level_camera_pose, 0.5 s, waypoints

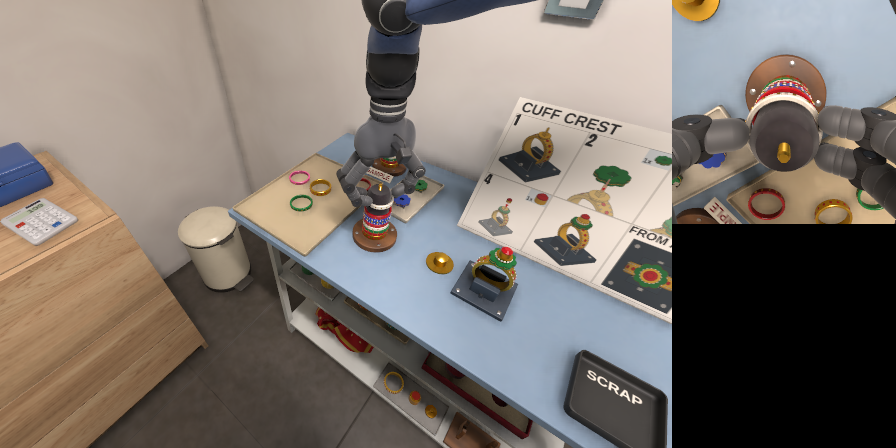R 90 413 491, 3 100 -2, -97 2 -23, 47, tips 0 -36 160, 15 32 160, -15 34 160. Camera 532, 0 71 71, 100 0 0
R522603373503600498403502477047t500500500i500500500m500500500

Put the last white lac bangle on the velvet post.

R522608373503600498403502477059t500494508i500507508m500507509
